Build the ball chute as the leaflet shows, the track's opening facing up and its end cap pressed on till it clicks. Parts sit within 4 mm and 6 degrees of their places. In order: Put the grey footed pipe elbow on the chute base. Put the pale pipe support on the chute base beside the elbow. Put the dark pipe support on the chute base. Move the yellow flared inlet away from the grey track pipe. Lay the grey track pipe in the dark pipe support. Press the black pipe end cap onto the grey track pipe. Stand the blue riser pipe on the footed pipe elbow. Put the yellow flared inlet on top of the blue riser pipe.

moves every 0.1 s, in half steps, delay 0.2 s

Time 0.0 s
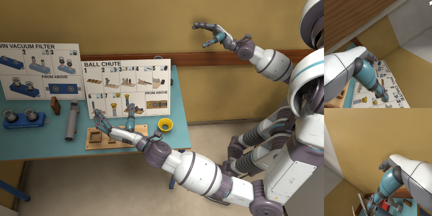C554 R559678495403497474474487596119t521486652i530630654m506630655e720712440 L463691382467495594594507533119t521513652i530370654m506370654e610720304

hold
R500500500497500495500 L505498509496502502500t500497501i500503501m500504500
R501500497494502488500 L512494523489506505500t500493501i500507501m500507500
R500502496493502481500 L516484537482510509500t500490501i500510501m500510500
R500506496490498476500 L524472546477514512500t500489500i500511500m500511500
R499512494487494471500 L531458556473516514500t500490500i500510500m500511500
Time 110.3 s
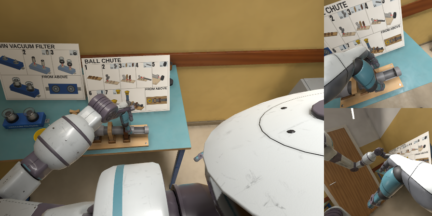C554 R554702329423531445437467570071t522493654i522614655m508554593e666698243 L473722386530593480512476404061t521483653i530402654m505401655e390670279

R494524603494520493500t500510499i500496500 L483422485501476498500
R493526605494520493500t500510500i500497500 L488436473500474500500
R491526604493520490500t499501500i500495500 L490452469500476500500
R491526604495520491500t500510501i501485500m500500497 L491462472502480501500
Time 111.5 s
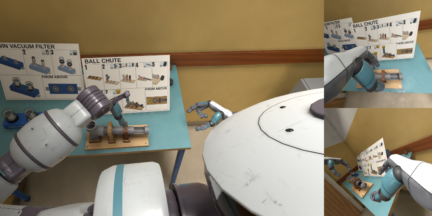C554 R549720397412538473466486593049t522511653i522605655m508554593e652710284 L467699378534594492541478411061t521483653i530402654m505401655e382659273

R491526606495520491500
R490526603496520489500
R488526602496518489500
R487524604498518490500
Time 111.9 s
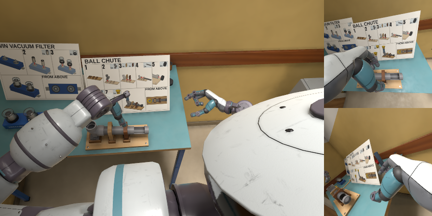C554 R547726420411542482477491597049t522510653i522605655m508554593e646711299 L467699378534594492540478411061t521483653i530402654m505401655e382659273

R489522605498518490500
R487522604496520489500
R486522606496520489500
R484520605496518489500
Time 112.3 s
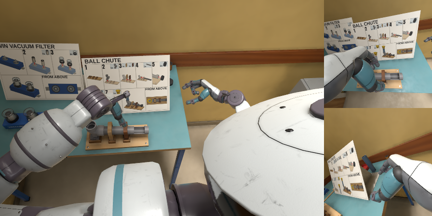C554 R545731443412547491488496599049t522510653i522605655m508554593e637710315 L467699378534594492540478411061t521483653i530402654m505401655e382659273

R483518598498518490500
R482518591498518490500
R482518577498516490500
R479514563500514491500
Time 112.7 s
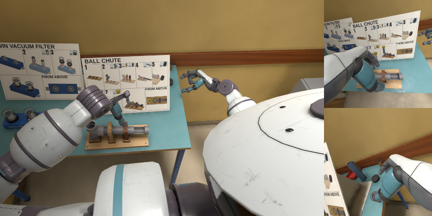C554 R541735465415552500499499600049t522510653i522605655m508554593e626706330 L467699378534594492540478411061t521483653i530402654m505401655e382659273

R479514541500512491500
R480514524502510492500
R488508512
hold
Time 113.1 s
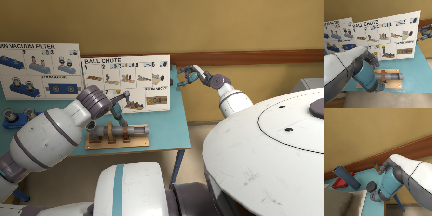C554 R537738475418557506507499600049t522510653i522605655m508554593e618704337 L467699378534594492540478411061t521483653i530402654m505401655e382659273

hold
hold
hold
hold
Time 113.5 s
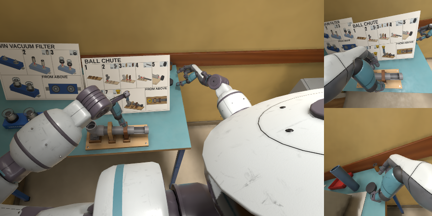C554 R537738475418557507508499600049t522510653i522605655m508554593e618704337 L467699378534594492540478411061t521483653i530402654m505401655e382659273

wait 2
R501504498
R501508498
R501510498 L501500503
hold
R498502499
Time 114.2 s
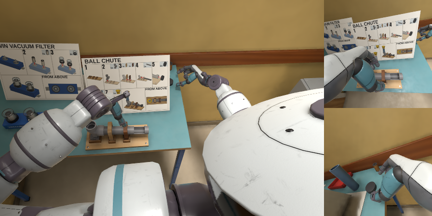C554 R537740475418557507508499600049t522510653i522605655m508554593e618705337 L467699378534594492540478411061t521483653i530402654m505401655e382659273

hold
hold
hold
R487508500t500504500i500497500
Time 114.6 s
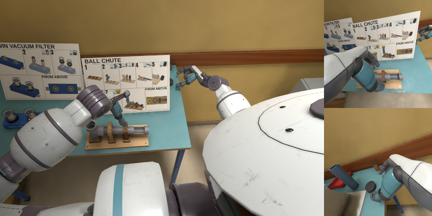C554 R537740475418557507508499600049t522510653i522605655m508554593e617705337 L467699378534594492540478411061t521483653i530402654m505401655e383659273

R472516503t500503500
R463522503t501513500i501488500m500500497
R463522505498502499500t500502500i500499500m500501500
R466522502t500506500i500495500m500500499
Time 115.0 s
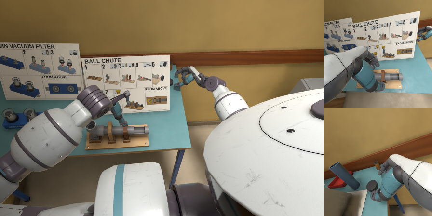C554 R532743475418557507508499600043t522514653i522601655m508554593e614705338 L467699378534594492540478411061t521483653i530402654m505401655e383659273

R471520502t499497500i499504500m500500501
R479516501m500500501
R484510501
hold
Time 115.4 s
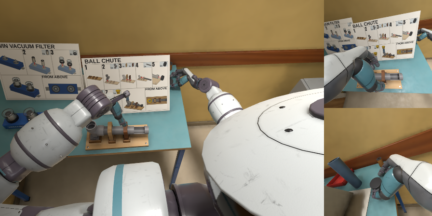C554 R526747476418557507509500600040t522517653i521600655m508554592e608705339 L467699378534594492540478411061t521483653i530402654m505401655e383659273

R497504501t499499500
R500504500t499498500
Rt498498500
Rt498501500i500498500
Rt498505500i500495500
hold
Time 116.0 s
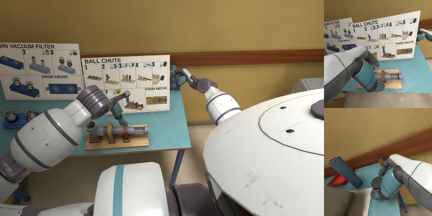C554 R525747476418557507509500600041t523516653i521601655m508555593e607705339 L467699378534594492540478411061t521483653i530402654m505401655e383659273

Ri500495500
Rt498504500i500495500
Rt498504500i500495500
Ri500494500
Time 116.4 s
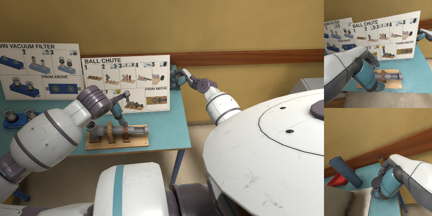C554 R525747476418557507509500600036t523519654i522596655m508555593e607705339 L467699378534594492540478411061t521483653i530402654m505401655e383659273

Rt498505500i500494500
Ri500494500
Rt498505500i501493500
Rt498506499i500497499
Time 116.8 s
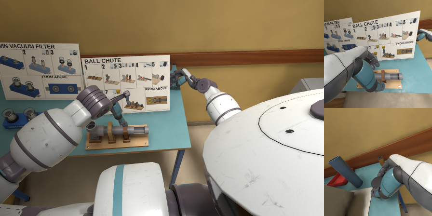C554 R525747476418557507509500600030t523522654i522590655m508555593e607705339 L467699378534594492540478411061t521483653i530402654m505401655e383659273

Ri500495499m500500499
Rt499510498i501491498m500500496
Rt499513498i502487498
Rm500500496
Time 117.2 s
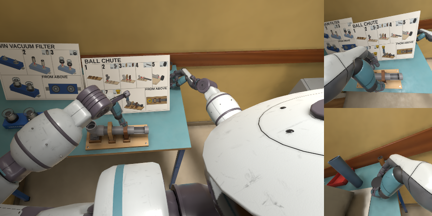C554 R524747476418557507509500600028t523523654i522588655m509555592e607705339 L467699378534594492540478411061t521483653i530402654m505401655e383659273

Rt499513498i502487498m500500496
Rm500500496
Rm500500496
hold
